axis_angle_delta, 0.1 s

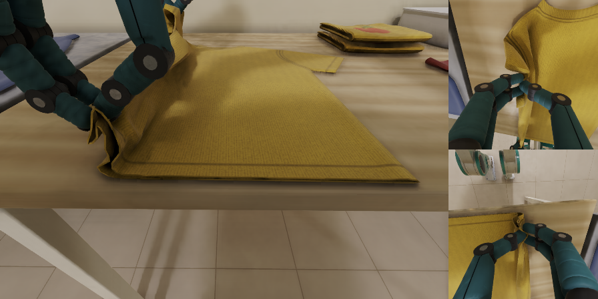R 306 90 832, 1 15 -99, 1 99 15, 0, tips 0 -4 141, 12 7 144, -12 8 145. L 585 82 872, -1 15 -99, -1 -99 -15, 0, tips 0 3 141, 12 -8 145, -12 -6 144. Base. Head 0 40. Camera 178 0 897, 76 0 -64, 0 -100 0

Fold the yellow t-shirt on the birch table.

right position: 0.0 -0.7 -0.2; rotation: 1.00 0.00 0.00 2.0; thumb: 0.0 1.9 -1.1; index: 0.0 -1.9 -1.0; middle: 0.0 -1.9 -1.0
left position: 0.0 -1.4 -0.8; rotation: 0.97 -0.24 0.00 2.1; thumb: 0.0 -1.8 -1.2; index: 0.0 1.9 -1.0; middle: 0.0 1.7 -0.9
base: 0.0 0.0 0.0
